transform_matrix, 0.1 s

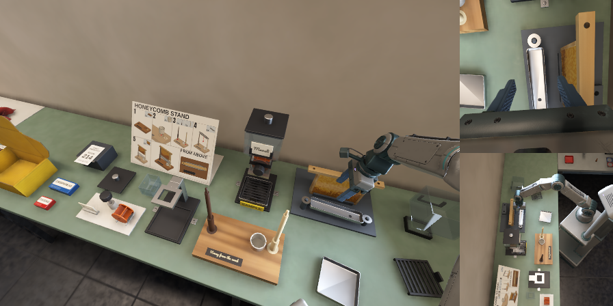R 510 388 985, -16 18 -97, 75 66 0, 68. Base. Head 60 47. Camera -36 219 1617, 35 59 -73, 86 -51 0
matrix: -0.643 0.748 -0.165 0.510 0.725 0.663 0.184 0.388 0.247 -0.001 -0.969 0.985; gripper: 0.068
base: 0.000 0.000 0.000
head: 1.040 0.818

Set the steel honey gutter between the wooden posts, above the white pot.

matrix: -0.642 0.749 -0.164 0.510 0.726 0.663 0.185 0.388 0.247 0.000 -0.969 0.981
head: 1.039 0.818
